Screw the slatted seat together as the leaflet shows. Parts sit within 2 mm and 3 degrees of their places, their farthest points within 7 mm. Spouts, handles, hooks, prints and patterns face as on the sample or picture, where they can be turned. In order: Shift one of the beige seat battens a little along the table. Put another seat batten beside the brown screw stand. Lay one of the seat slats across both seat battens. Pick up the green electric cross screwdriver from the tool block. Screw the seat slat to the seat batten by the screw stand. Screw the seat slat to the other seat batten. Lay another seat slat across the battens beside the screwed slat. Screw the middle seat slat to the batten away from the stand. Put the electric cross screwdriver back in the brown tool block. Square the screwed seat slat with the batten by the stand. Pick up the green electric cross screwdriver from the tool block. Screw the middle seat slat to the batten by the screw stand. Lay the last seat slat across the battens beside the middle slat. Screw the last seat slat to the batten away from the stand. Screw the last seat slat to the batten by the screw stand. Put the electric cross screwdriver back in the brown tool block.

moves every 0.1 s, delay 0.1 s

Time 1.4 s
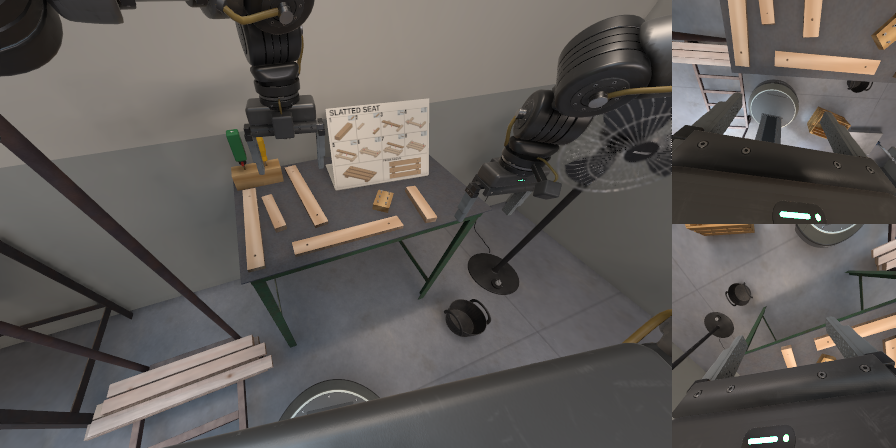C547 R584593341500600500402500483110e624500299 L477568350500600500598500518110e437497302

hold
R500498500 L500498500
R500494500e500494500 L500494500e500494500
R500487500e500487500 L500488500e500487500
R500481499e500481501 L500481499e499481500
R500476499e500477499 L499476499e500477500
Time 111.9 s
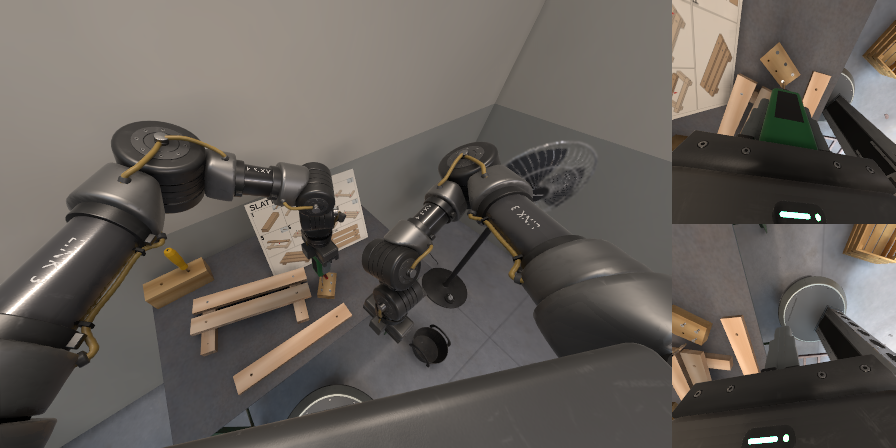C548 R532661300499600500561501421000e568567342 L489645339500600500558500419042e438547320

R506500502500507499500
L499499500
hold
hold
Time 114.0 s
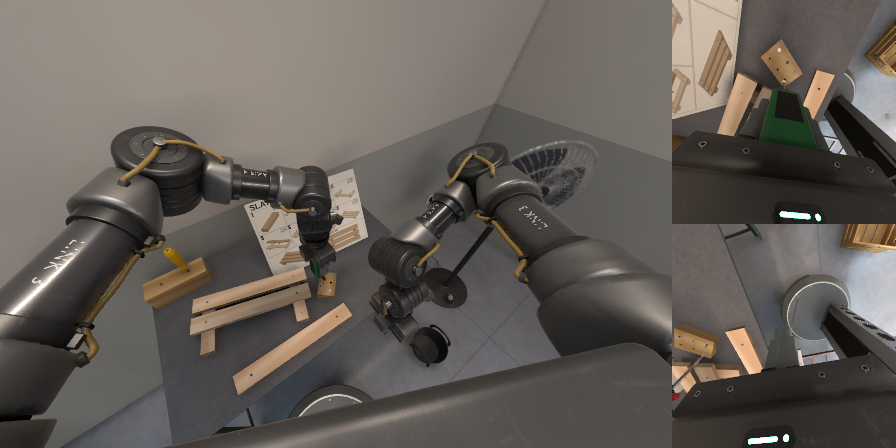C548 R533661301500600500556500417000e570566341 L487643339500600500558500419042e435544319

L461475487e459477495
L447488484e447487493
L442496484e443492490
L441500483e445496488
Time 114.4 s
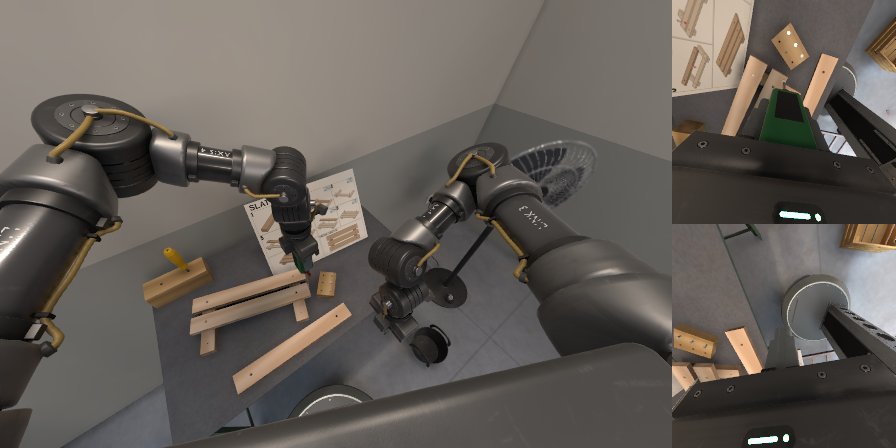C547 R533661301500600500556500417000e570566342 L474634335500600501558501419042e422538318

L443500482e444496484
L443499481e447498481
R501500499 L443499481e447498477
L443499483e449497474
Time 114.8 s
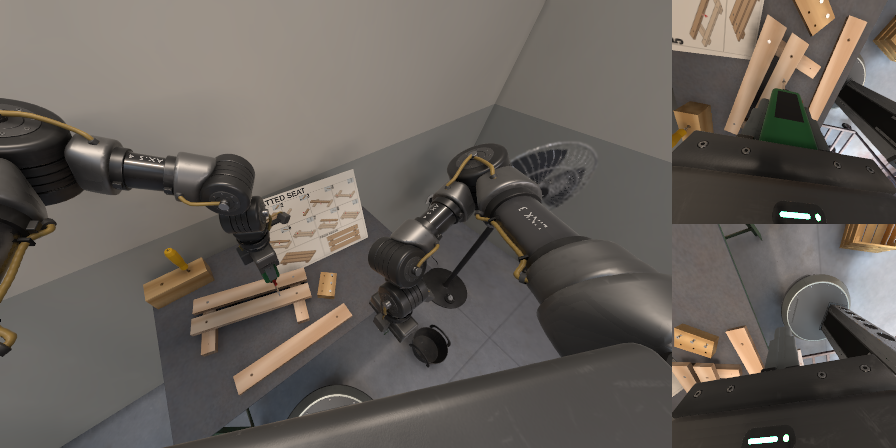C548 R533661301500600500556500417000e570567341 L449635327500600500558500419042e395537310

L441500483e449498470
L442500483e451498467
L442500482e451500463
L444499482e455500461
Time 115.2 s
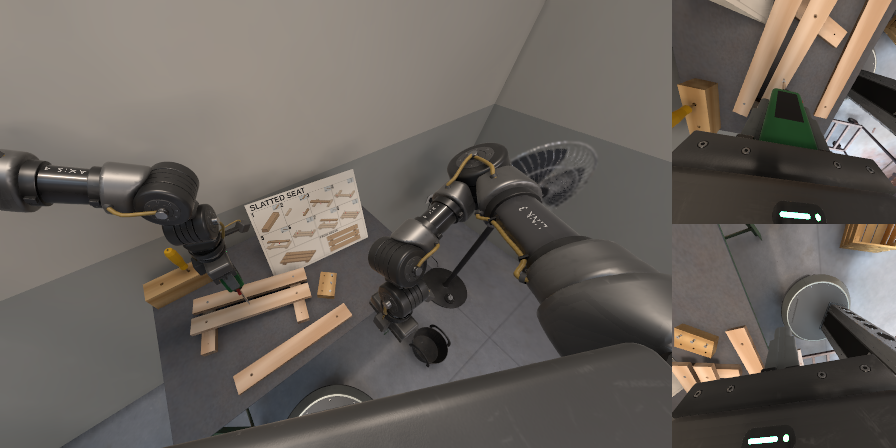C548 R533661301500600500556500417000e571567341 L426635321500600500558500419042e375537296

L445499482e460500460
L450500484e465500461
L457501487e472502466
L472504492e482504478
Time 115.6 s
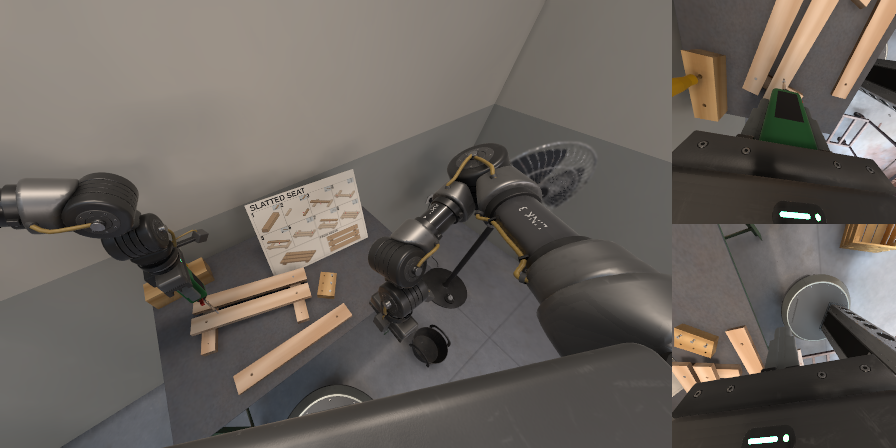C547 R533661301500600500556500417000e571567342 L405636314500600500558500419042e360537281

L486507496e491506490
L496507499e497505498
L500503500e501502501
Le501500501
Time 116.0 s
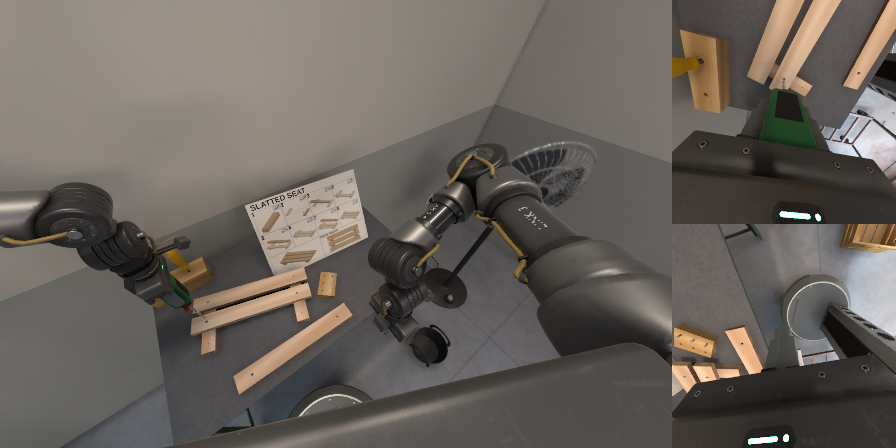C547 R533661301500600500556500417000e571567342 L399638312500600500558500419042e358540279

hold
hold
hold
hold
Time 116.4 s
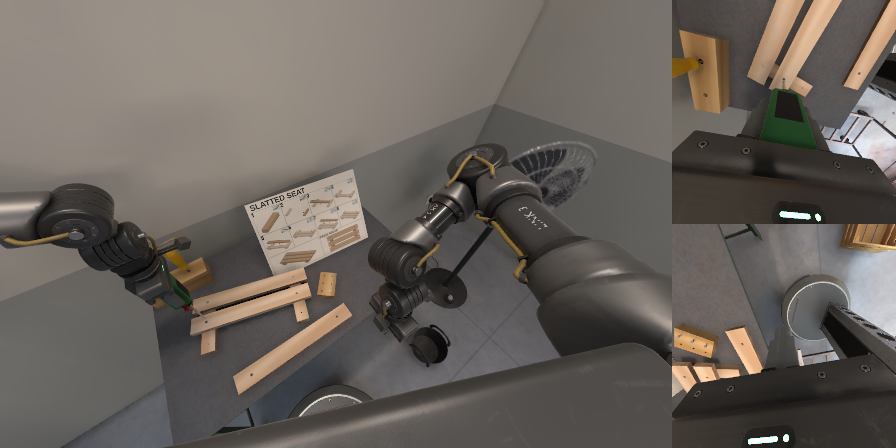C547 R533661301500600500556500417000e571567342 L399639312500600500558500419042e358540279

L499503499
L498508497
L498511497
L499511499
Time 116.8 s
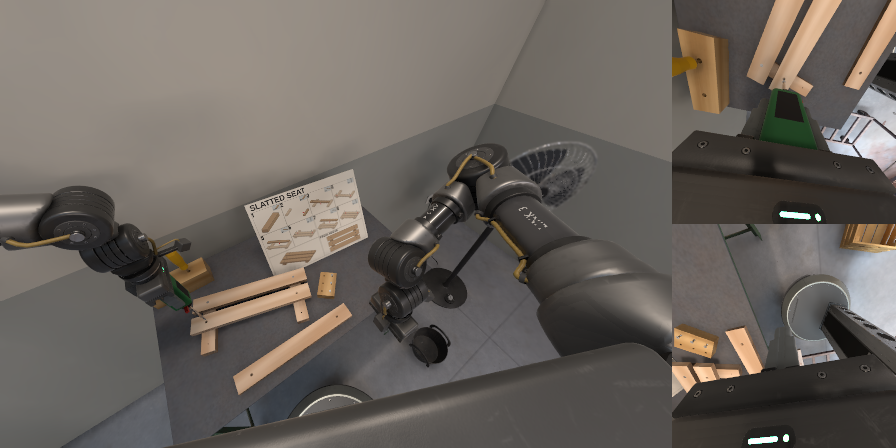C548 R533661301500600500556500417000e570567341 L398641312500600500558500419042e357542278

L501511500e498514500
L501510501e500516501
L501510501e501512502
L500508501
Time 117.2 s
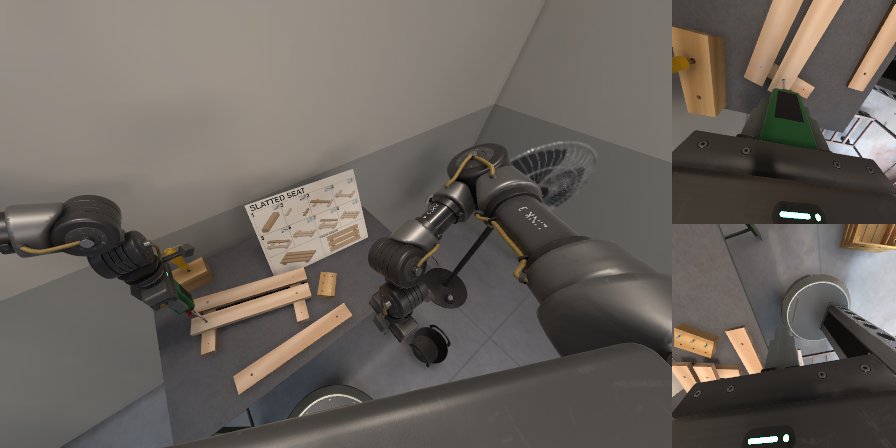C547 R533661301500600500556500417000e570566342 L398645312500600500558500419042e358546279

L500504500
hold
hold
hold
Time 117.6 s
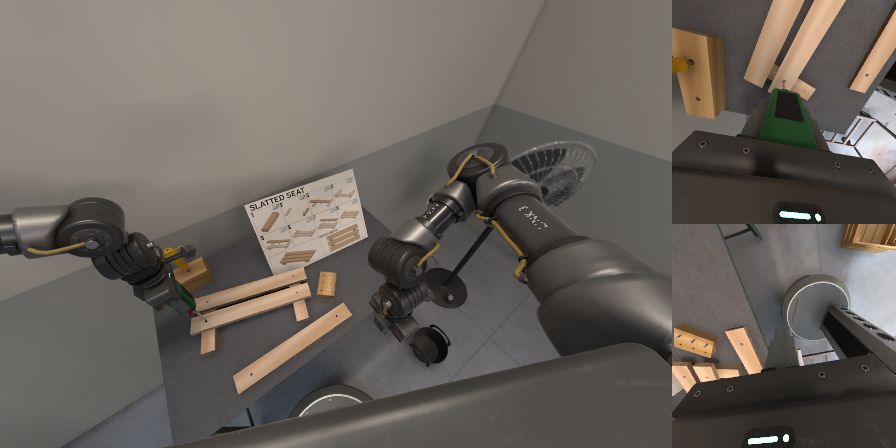C547 R533661301500600500556500417000e570566342 L398646312499600500558501419042e357547280

hold
L500504500
L500505500
L500505500
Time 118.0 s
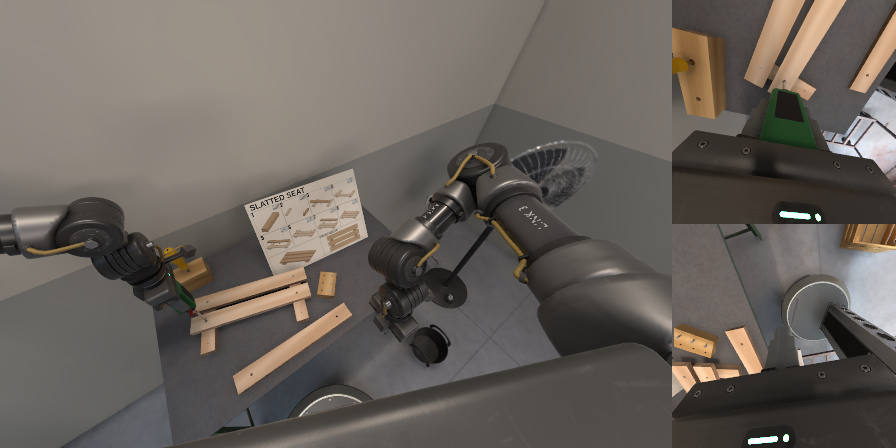C547 R533661301500600500556500417000e570566342 L398646313499600500558501419042e357546280

hold
hold
hold
L500494498
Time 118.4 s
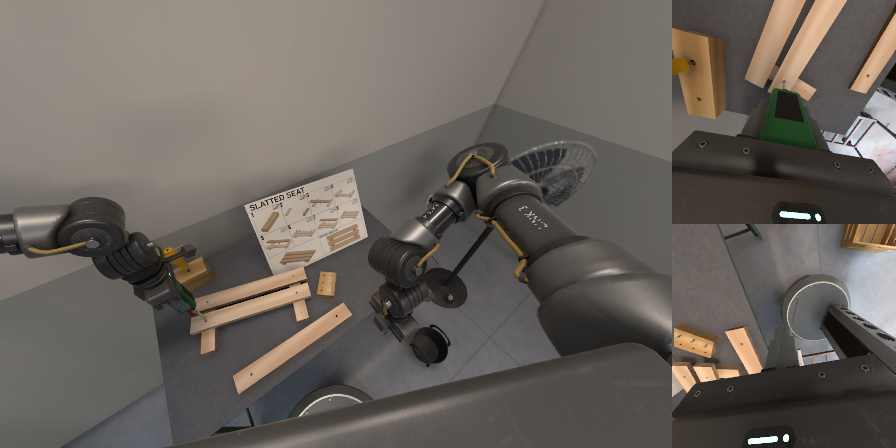C547 R533661301500600500556500417000e570566342 L398646313499600501558501419042e357546280

L499484496
L499483498
hold
hold
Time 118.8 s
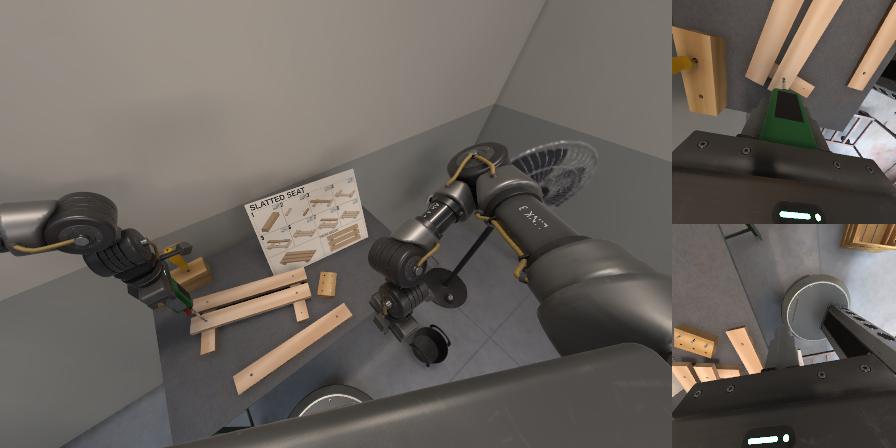C548 R534661301500600500556500417000e571566341 L398642312500600500558500419042e357544277

hold
hold
L500499500
hold
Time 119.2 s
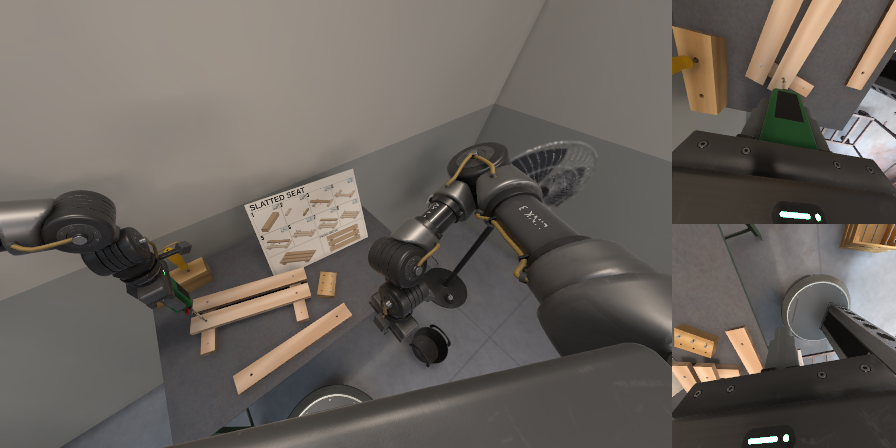C548 R533661301500600500556500417000e570566341 L398642312500600500558500419042e357544278

hold
L501498500
L501500500
L501504500
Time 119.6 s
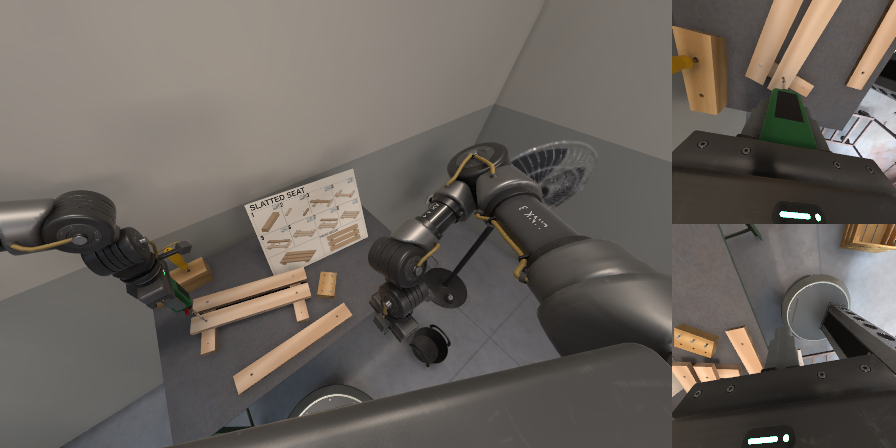C547 R533661301500600500556500417000e570566342 L398642312500600500558500419042e357544278

L501508500
L501509501
L500511501
L498514499
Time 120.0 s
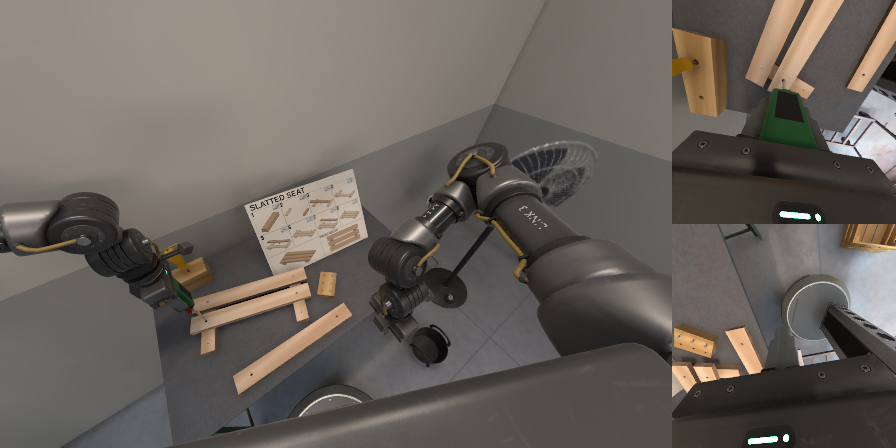C547 R533661301500600500556500417000e570567342 L398643313500600501558501419042e357546279

L498512500
hold
hold
hold
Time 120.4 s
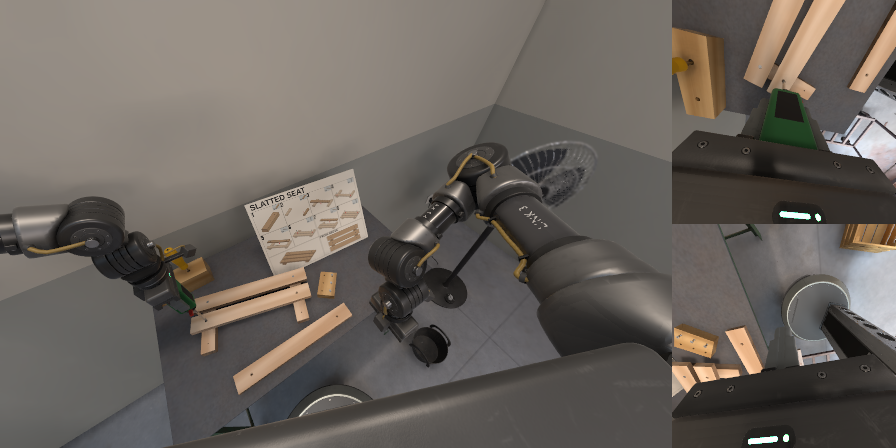C547 R533661301500600500556500417000e570566342 L398646313500600500559500419042e357547279

hold
L500504501
L500505501
hold
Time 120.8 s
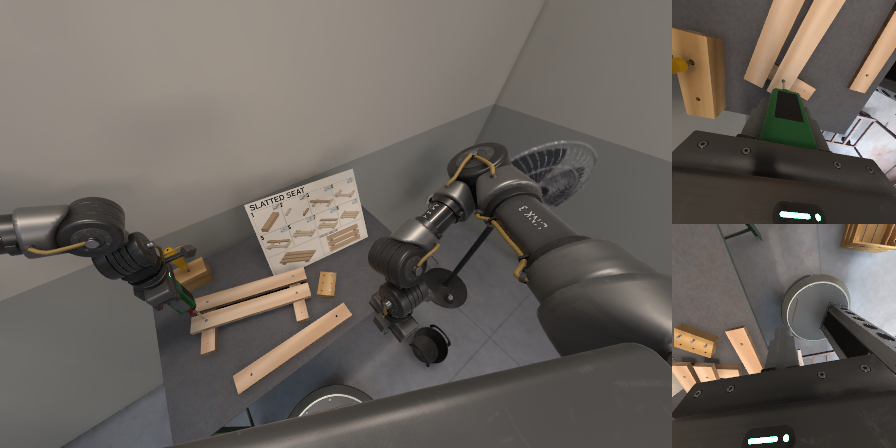C547 R533661301500600500556500417000e570566342 L398646313499600500558500419042e357547280

hold
hold
hold
L499494498
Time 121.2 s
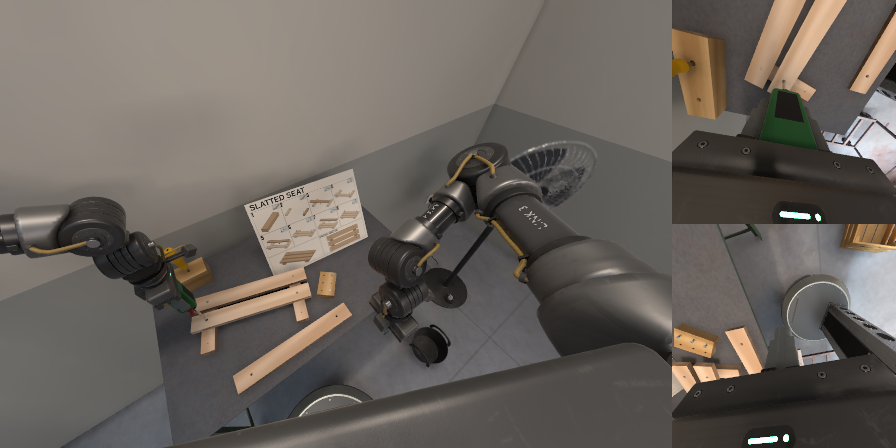C547 R533661301500600500556500417000e570566342 L398646313499600501558501419042e357547280

L499484496
L499483498
hold
L501496499
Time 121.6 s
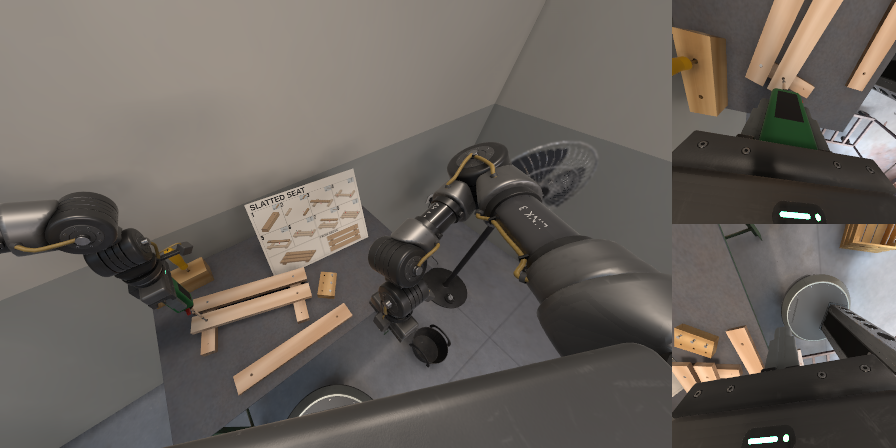C548 R534661301500600500556500417000e571566341 L398642312500600500558500419042e357545278

hold
hold
hold
L500499500
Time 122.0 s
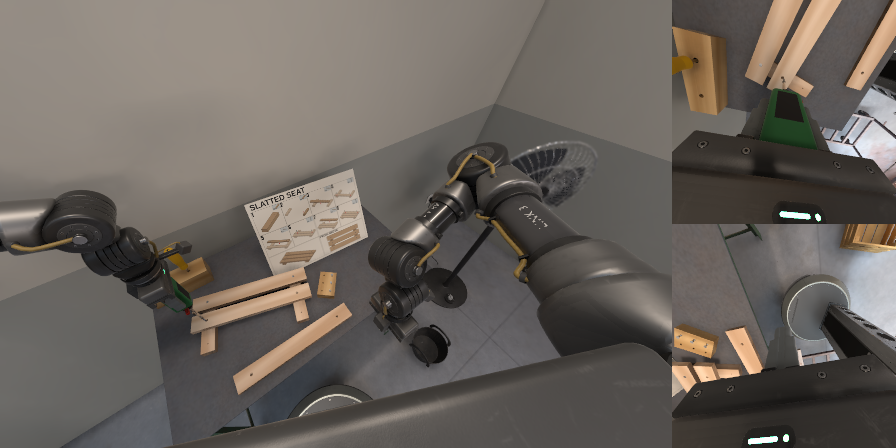C548 R533661301500600500556500417000e570566341 L398642312500600500558500419042e357544278

hold
L501499501
L500501501
L500504501
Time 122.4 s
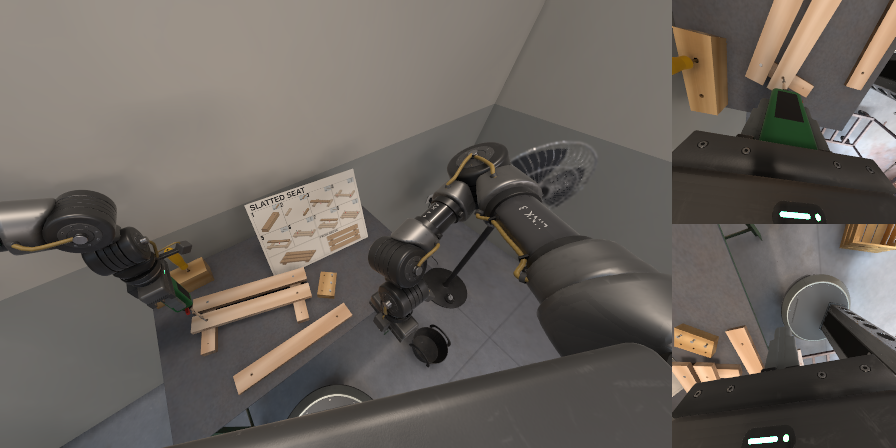C547 R533661301500600500556500417000e570566342 L398642312500600500558500419042e357545278

L500507500
L501509501
L501509501e504503505
L501508501
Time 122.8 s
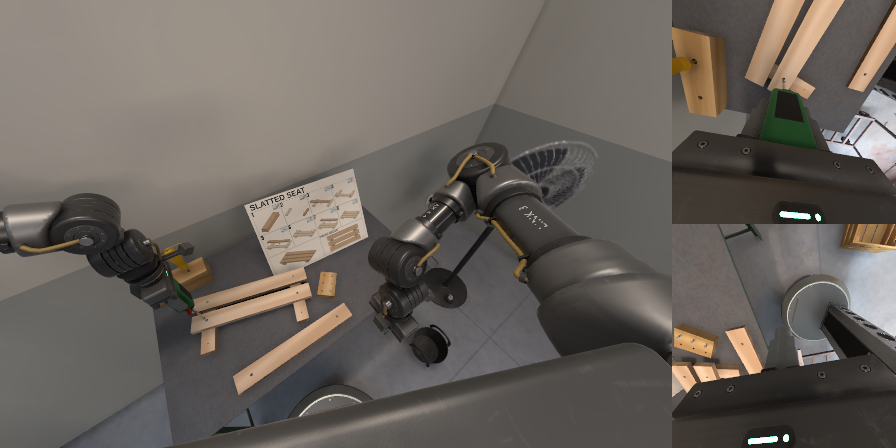C547 R533661301500600500556500417000e570566342 L398645312500600500558500419042e358547279

L500505500
hold
hold
hold
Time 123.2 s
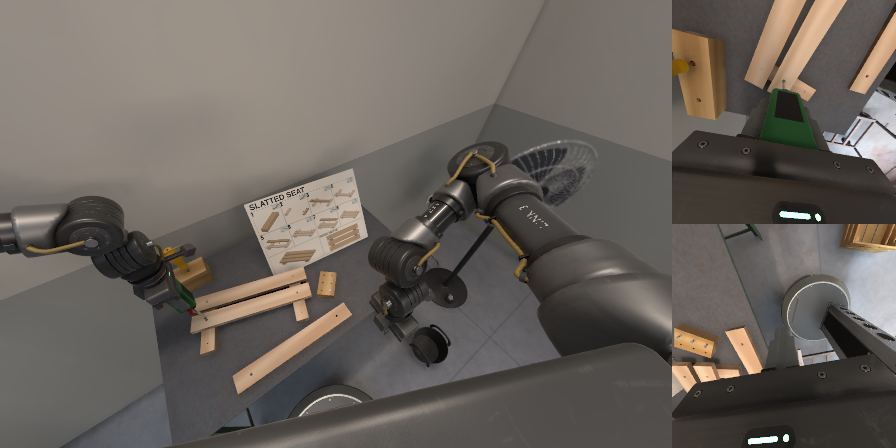C547 R533660301500600500556500417000e570566342 L398646313500600501558501419042e357546280

hold
hold
hold
L500504500
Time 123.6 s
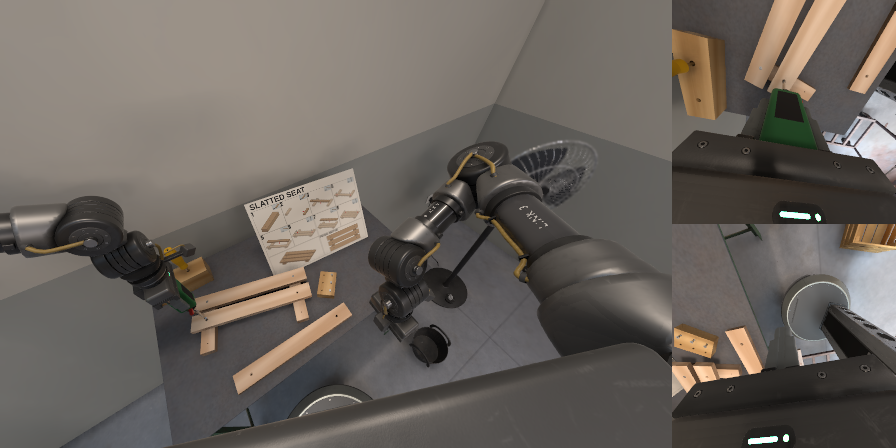C547 R533660301500600500556500417000e570566342 L398646313500600501558500419042e357546279

L499505500
L499505500
hold
hold
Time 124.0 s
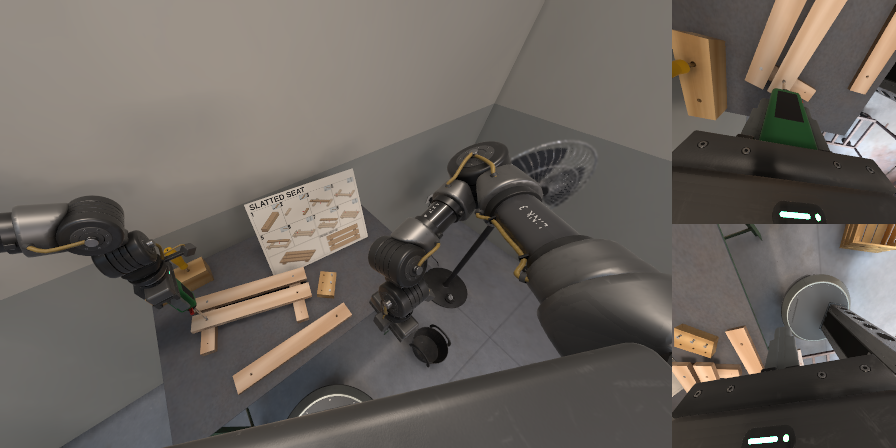C547 R533660301500600500556500417000e570566342 L398646313500600501558501419042e357546280

hold
L499494497
L499484495
L500483497
